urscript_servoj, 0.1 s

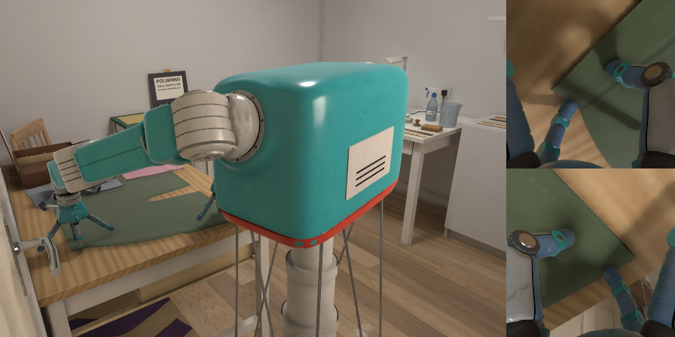R joints 62 28 -81 97 64 -79 -85, 385 -79 820, 1 0 -100, -98 22 -1, 43, tips 0 -29 123, 95 0 110, 0 28 123, -94 0 110. L joints 64 31 -70 37 -99 71 4, 592 309 814, 0 0 -100, 97 -23 0, 44, tips 0 28 123, 95 0 110, 0 -29 123, -95 0 110. Torso joints 504. Base. Camera -422 668 1383, 63 -69 -35, -74 -67 -2
servoj([1.0798, 0.4958, -1.4125, 1.6872, 1.1192, -1.3724, -1.4902]) # right
rq_move(167) # right
set_thumb([0.000, -0.029, 0.123]) # right
set_index([0.095, 0.000, 0.110]) # right
set_middle([0.000, 0.028, 0.123]) # right
set_ring([-0.094, 0.000, 0.110]) # right
servoj([1.1205, 0.5410, -1.2217, 0.6431, -1.7238, 1.2441, 0.0618]) # left
rq_move(167) # left
set_thumb([0.000, 0.028, 0.123]) # left
set_index([0.095, 0.000, 0.110]) # left
set_middle([0.000, -0.029, 0.123]) # left
set_ring([-0.095, 0.000, 0.110]) # left
set_torso([0.504])
set_base([0.000, 0.000, 0.0000])

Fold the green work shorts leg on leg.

servoj([1.0749, 0.4900, -1.4165, 1.6712, 1.1145, -1.3644, -1.4979]) # right
rq_move(166) # right
set_index([0.097, 0.000, 0.108]) # right
set_ring([-0.097, 0.000, 0.108]) # right
servoj([1.1187, 0.5203, -1.2220, 0.6036, -1.7224, 1.2344, 0.0416]) # left
rq_move(165) # left
set_thumb([0.000, 0.029, 0.123]) # left
set_index([0.097, 0.000, 0.108]) # left
set_ring([-0.097, 0.000, 0.108]) # left
set_base([0.000, 0.000, 0.0007])
